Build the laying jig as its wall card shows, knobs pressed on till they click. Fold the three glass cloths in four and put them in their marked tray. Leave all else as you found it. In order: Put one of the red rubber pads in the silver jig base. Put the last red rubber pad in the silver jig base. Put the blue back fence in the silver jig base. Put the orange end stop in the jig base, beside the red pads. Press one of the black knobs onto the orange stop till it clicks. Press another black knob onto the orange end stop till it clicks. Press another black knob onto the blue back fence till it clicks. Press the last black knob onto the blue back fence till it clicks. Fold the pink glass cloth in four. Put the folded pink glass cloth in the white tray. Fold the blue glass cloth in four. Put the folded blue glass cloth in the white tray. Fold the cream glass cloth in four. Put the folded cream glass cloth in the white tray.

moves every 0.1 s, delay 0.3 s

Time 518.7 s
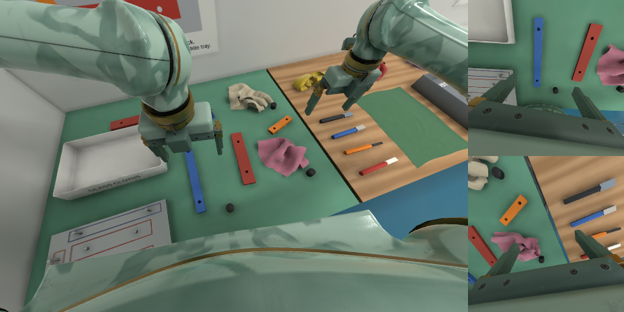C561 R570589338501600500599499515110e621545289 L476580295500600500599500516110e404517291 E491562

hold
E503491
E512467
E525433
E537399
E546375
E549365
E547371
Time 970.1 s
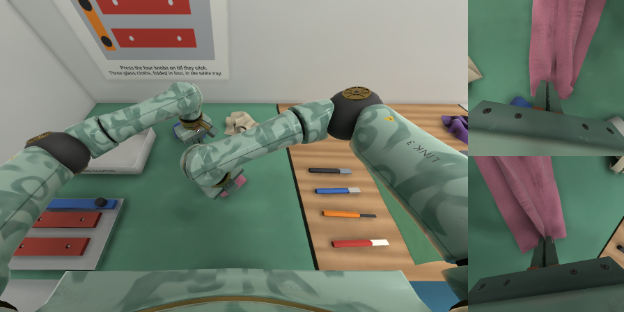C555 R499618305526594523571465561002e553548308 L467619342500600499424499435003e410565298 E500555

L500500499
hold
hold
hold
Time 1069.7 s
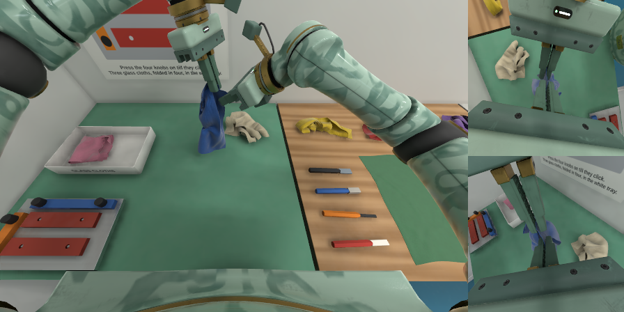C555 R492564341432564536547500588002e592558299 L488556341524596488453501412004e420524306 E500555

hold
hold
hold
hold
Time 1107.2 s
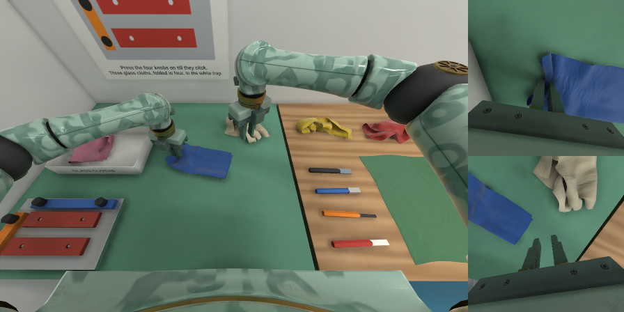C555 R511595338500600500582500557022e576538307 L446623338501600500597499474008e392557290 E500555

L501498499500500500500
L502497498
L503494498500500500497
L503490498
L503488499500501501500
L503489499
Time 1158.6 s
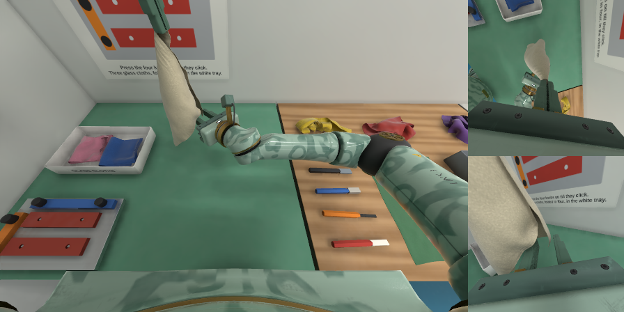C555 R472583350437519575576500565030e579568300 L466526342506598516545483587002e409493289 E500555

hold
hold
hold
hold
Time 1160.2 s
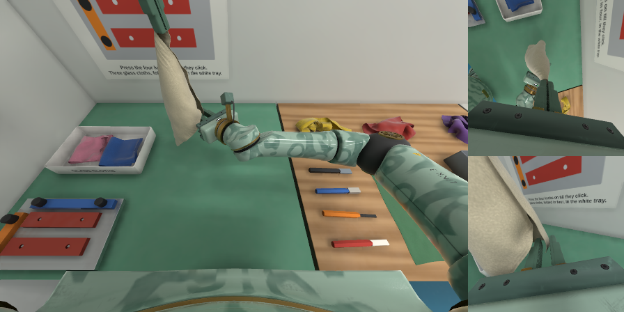C555 R472583352437519575576500565016e578568300 L466526342506598516545483587002e409493289 E500555

hold
hold
hold
hold
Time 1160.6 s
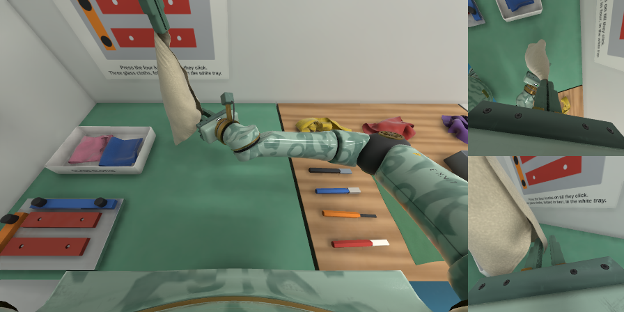C555 R472583352437519575576500565016e578568300 L466526342506598516545483587002e409493289 E500555

hold
hold
hold
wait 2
R499500499500500500484
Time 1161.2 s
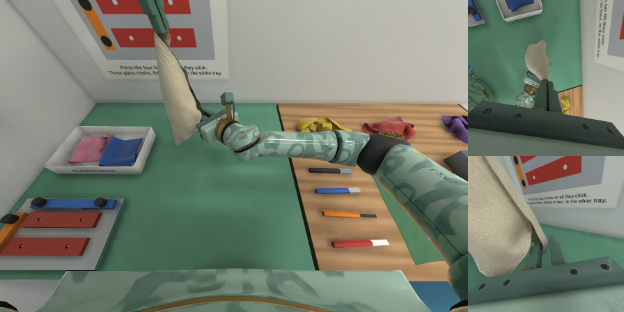C555 R472583352437519575576500565016e578568300 L466526342506598516545483587002e409493289 E500555

hold
hold
hold
hold
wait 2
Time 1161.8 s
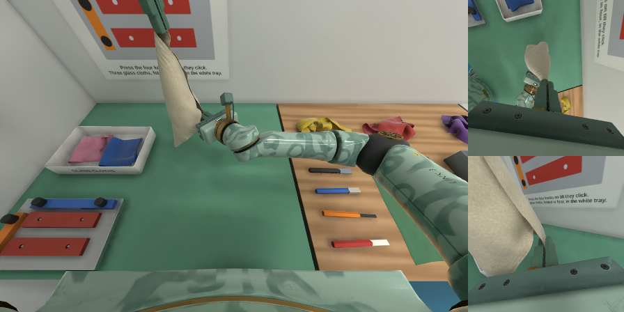C555 R472583352437520575576500565002e578568300 L466526342506598516545483587002e409493289 E500555

hold
hold
hold
hold
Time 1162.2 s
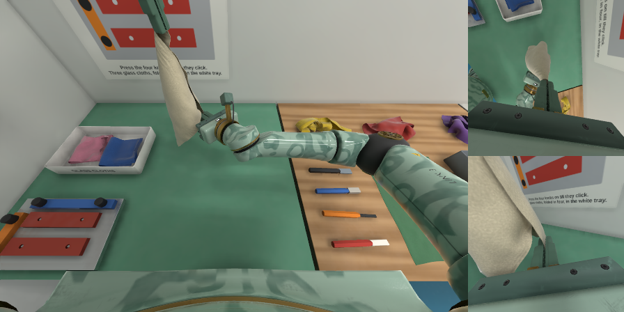C555 R472583352437520575576500565002e578568300 L466526342506598516545483587002e409493289 E500555

hold
hold
hold
R503497498499499498500
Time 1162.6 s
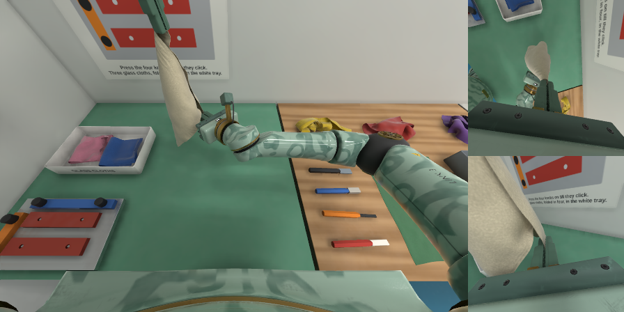C555 R472583352437520575576500565002e578568300 L466526342506598516545483587002e409493289 E500555

R508495497497498497500 L499500499
R513493495495496495500 L499500499500501500500
R516492493493495493500 L499500499
R517490493493494492500 L498500499500501500500
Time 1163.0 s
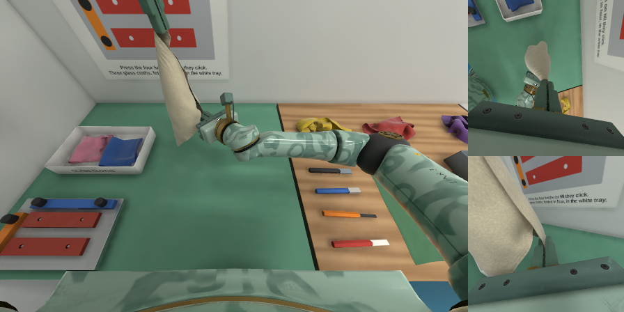C555 R472583352436520574576500565002e578567300 L466526341506598516545483587002e409493289 E500555

R518490494493494492500e519458504 L498500499500502501500
R518491494492494492500 L498500500
R518491494492494492500 L499500500500501500500
R518491493493494492500 L499500499500501500500
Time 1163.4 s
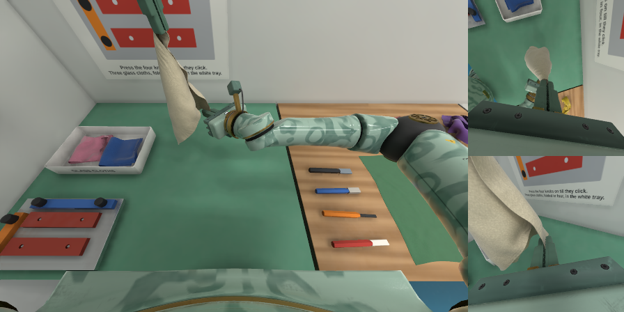C555 R478579350434532568572499570002e586556302 L465527341506599516546483587002e408493289 E500555

R517490493493494492500 L499500499
R515491495494495493500 L499500499500501500500
R511494496495496495500 L499500499500501500500
R506497498
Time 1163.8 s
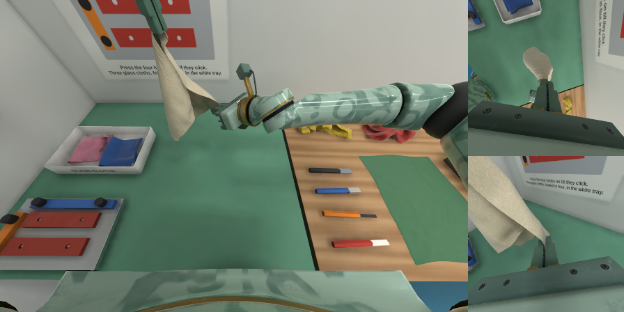C555 R486576347433546559566499575002e593539302 L465527341506599516548483586002e408494289 E500555

hold
hold
hold
hold
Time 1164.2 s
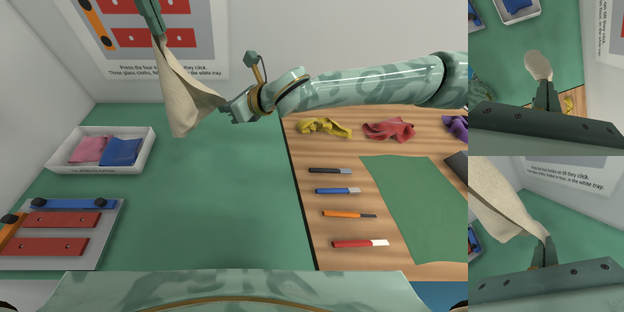C555 R491573346434555551562500579002e596528300 L464527341506599516549483585002e407494289 E500555

hold
hold
hold
hold
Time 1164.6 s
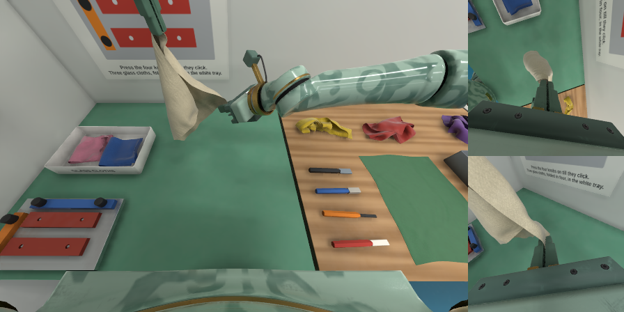C555 R491573346434555551562500579002e595528300 L464527341506599516549483585002e407494289 E500555

hold
hold
R502497497499498498500 L498501500500501500500
R505494494497496495500 L497503500499503501500
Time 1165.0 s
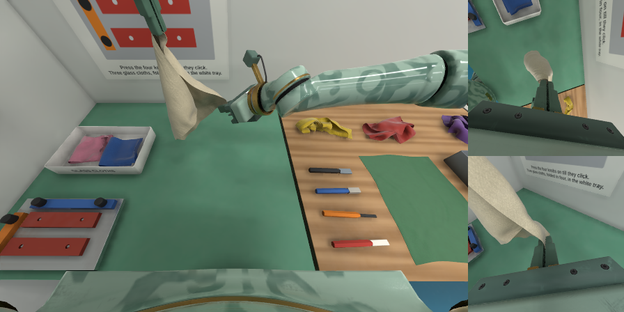C555 R491573346434555551562500579002e595528300 L464527341506599516549483585002e407494289 E500555

R509489491495495492500 L495506500499504501500
R512487489494494490500 L494507500498505502500
R513486488494493489500 L493508501498505502500
R513485488494493489500 L493508501498505502500
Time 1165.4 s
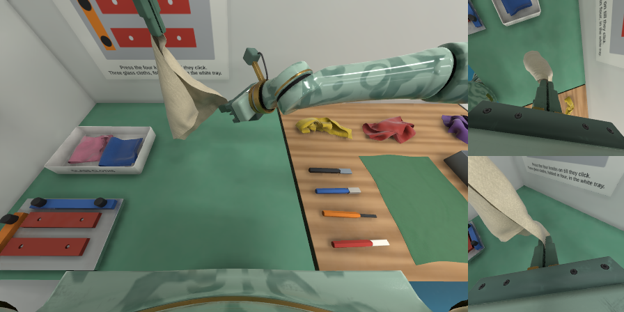C555 R492572345434558549559500580002e595524299 L464528342506599515551484584002e407495289 E500555

R513485489493493489500 L494509501498504501500
R512486489493493489500 L495510500497503501500
R511486488493493489500 L495511500497503501500
R509486489493493489500e496488496 L495511501497503502500
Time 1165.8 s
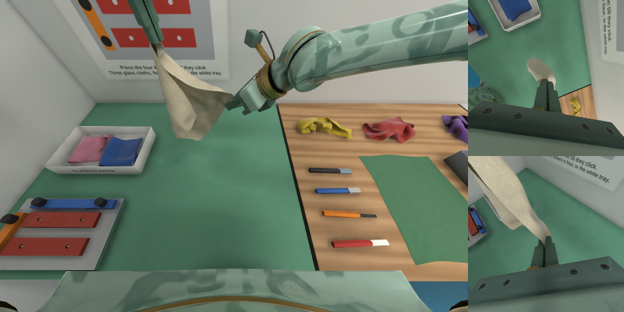C555 R497567340440570538552498585002e595508295 L461531342504599512558488581002e406497290 E500555

R507487490494492488500e490487498 L495511501497503502500
R505487491495492488500 L496511500497503501500
R503487492496493488500 L496512500497502501500
R502488493496493488500 L496511500497502501500
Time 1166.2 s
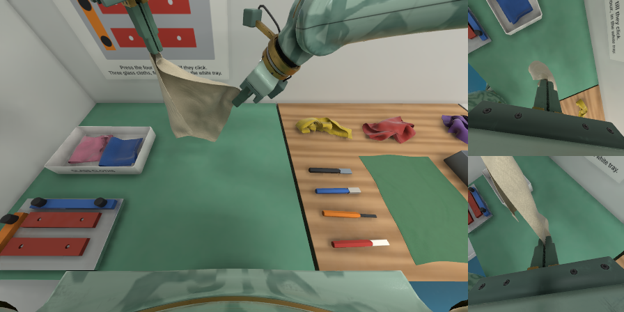C555 R502561336449582525543500590002e594502292 L459536343503600508561492578002e405500291 E500555

R501487493496493488500 L496511501498503501500
R500488494496493488500 L495511501498503501500
R500490495496495490500 L496509500498502501500
R500493496497496493500 L497506500498501501500
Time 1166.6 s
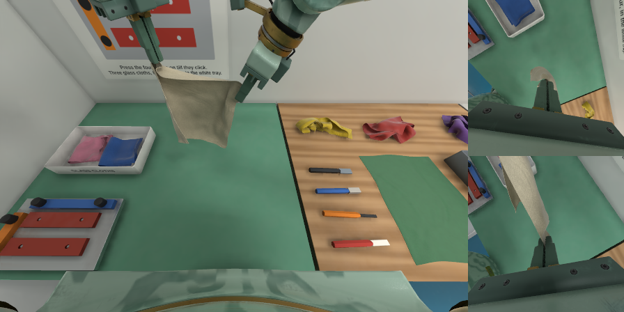C555 R504556332462591514533499594002e588497292 L457541343501600503564497577002e405502293 E500555

R501496498499498496500
hold
hold
L500500499
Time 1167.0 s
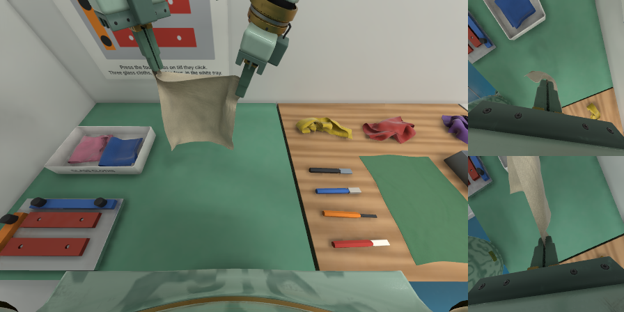C555 R504552330474596507526500597002e581493292 L456545343500600500567500574002e405504294 E500555

hold
hold
hold
hold
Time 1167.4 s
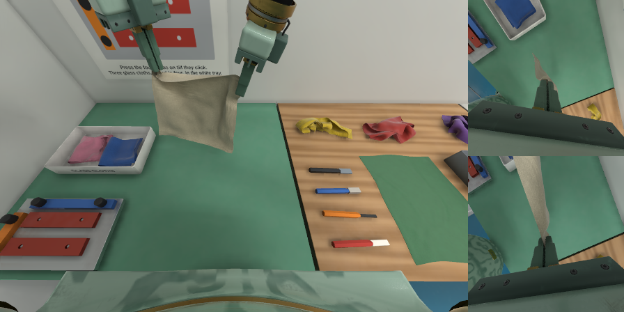C555 R504551331475597506526500597002e580493292 L456545343500600500567500574002e405504294 E500555

hold
hold
hold
hold
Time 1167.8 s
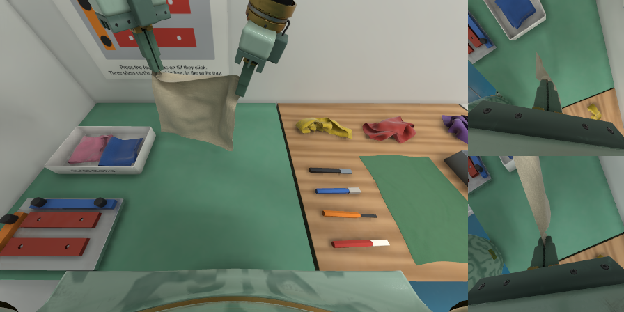C555 R504551331475597506526500597002e580493292 L456545343500600500567500574002e405504294 E500555

hold
hold
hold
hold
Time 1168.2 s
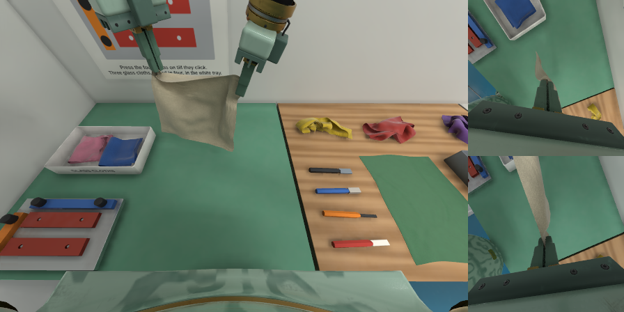C555 R504551331475597506526500597002e580493292 L456545343500600500567500574002e405504294 E500555

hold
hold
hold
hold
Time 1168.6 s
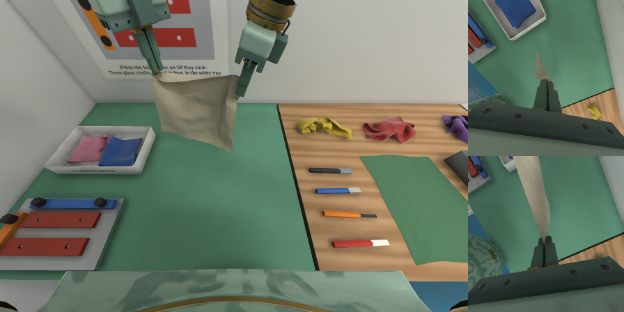C555 R504551331475597506526500597002e580493292 L456545343500600500567500574002e405504294 E500555

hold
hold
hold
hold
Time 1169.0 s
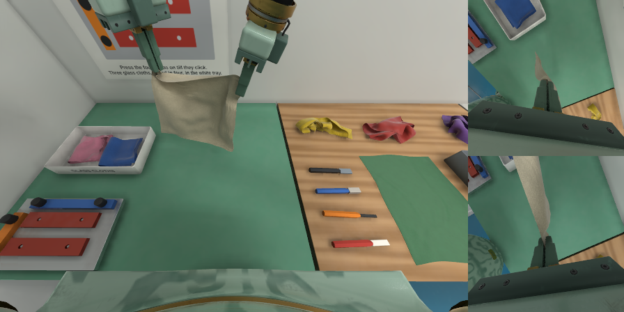C555 R504551331475597506526500597002e580493292 L456545343500600500567500574002e405504294 E500555

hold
R501501501500499499500 L500500502500500498500
R501502504499499498500 L499502504499500496500
R501503508499499496500 L498504507498499494500
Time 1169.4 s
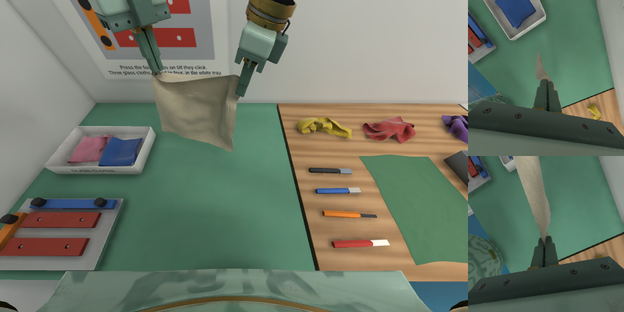C555 R504551331475597506526500597002e580493292 L456545343500600500567500574002e405504294 E500555

R501504510499499495500 L498505509498498492500
R502505511499499494500 L498505509498498491500
R502505511499499494500 L499505509498498491500
R503504511499498495500 L499505509498498490500
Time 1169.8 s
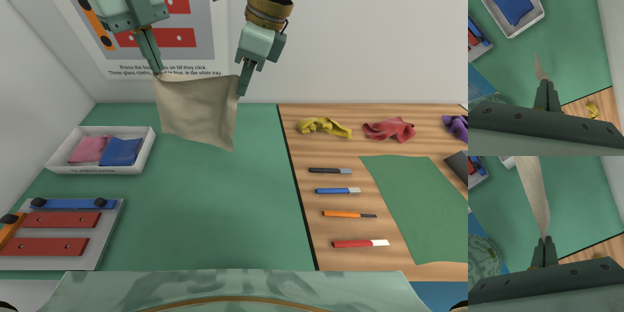C555 R504552332478597505525500597002e578493294 L455546345505600498566498575002e404506294 E500555

R503504511499498495500 L498505510498498490500
R502504511499499494500e487508507 L498505510498498491500
R502504511500499494500e488510508 L499505509498498491500
R502504509500499496500e490507506 L499504507498499493500
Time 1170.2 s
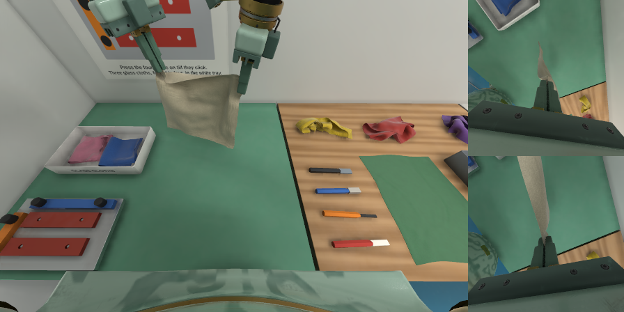C555 R505554337486599503523500597002e573495296 L455548349519598495563492577002e402511295 E500555

R502503506500499497500 L499503505499499495500
R501501502 L500500502500499497500
hold
hold
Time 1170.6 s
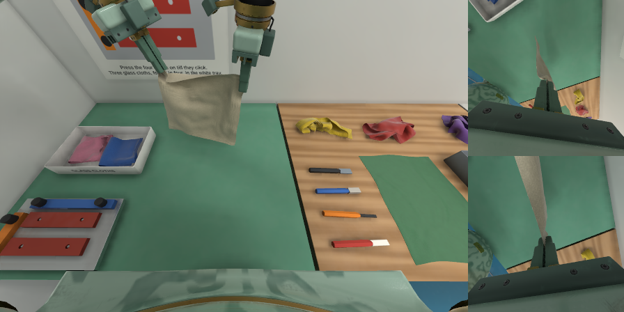C555 R506556342493600501521500598002e568498299 L454551353531595493560487579002e401516297 E500555

hold
hold
hold
hold
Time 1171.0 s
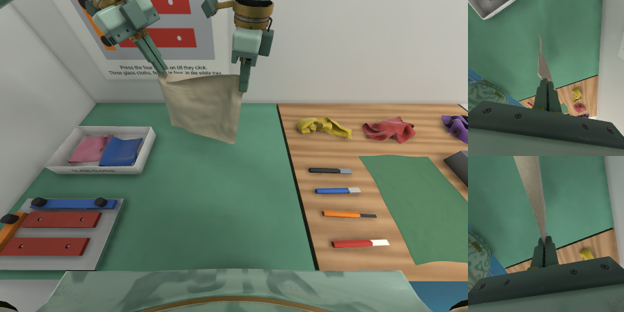C555 R506557343495600501521500598002e567499299 L454551354533594493559485579002e401517297 E500555

hold
hold
hold
hold
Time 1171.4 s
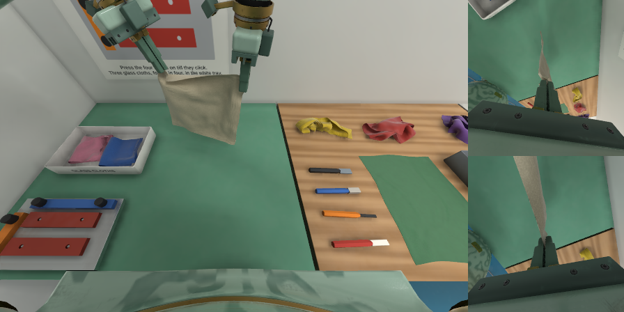C555 R506557343495600501521500598002e567499299 L454551354533594493559485579002e401517297 E500555

hold
hold
hold
R500502502 L500503501499499499500
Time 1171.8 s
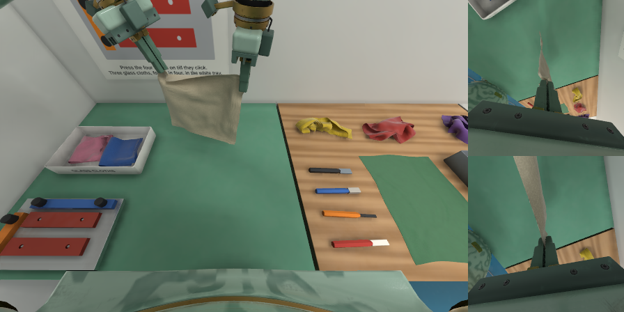C555 R506557343495600501521500598002e567499299 L454551354533594493559485579002e401517297 E500555

R501505504e499508505 L501508501498498497500
R501508504e501511506 L501514502497496496500
R500510501e503512506 L501518503497494495500
R499512496 L501519503497494494500
R498513491 L500518502497494494500
R498512490 L500518499497495496500
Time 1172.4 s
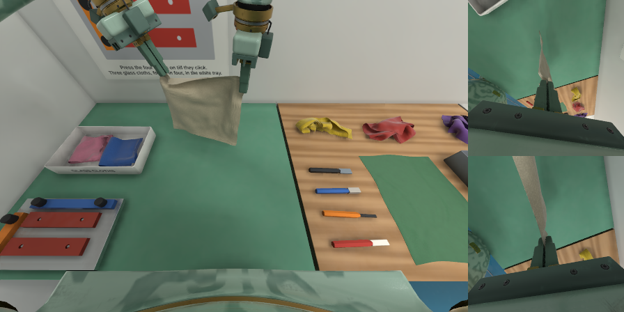C555 R506559344495600501521500598002e567501300 L454555355537593491556485581002e400519297 E500555

R498512489 L500518495498497497500
R498511488499500500500 L499517492
R498510488 L497516489
R498508487 L497515487
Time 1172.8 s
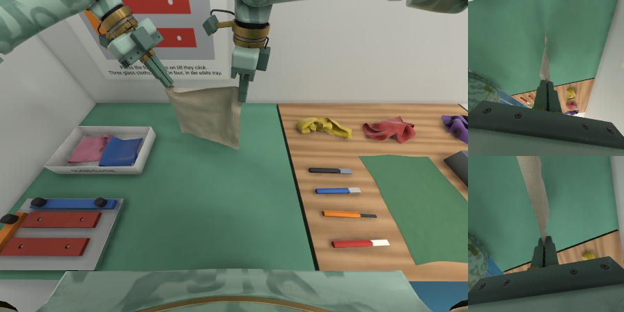C555 R506564342495600502521499598002e569504301 L454563356544589490548486587002e398525297 E500555

R498507485 L497514486
R497505484 L497512484
R497503484 L496510482
R496502484 L496506481
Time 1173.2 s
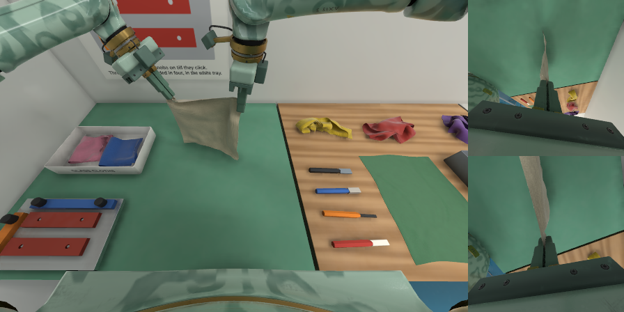C555 R505569337495600501521500598002e570505302 L454570352545589490547485587002e393529294 E500555

R497502483 L496504480
R497502483 L496504479
R497502483 L495504479
R497503483 L495504479499500500500
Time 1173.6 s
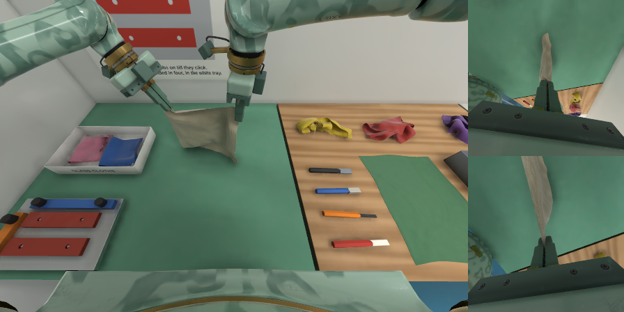C555 R503571331495600501521500598002e571504301 L452575345546589491547485587002e387531290 E500555

R497503484 L496503480
R497502487 L497503483
R498501490 L497502487
hold
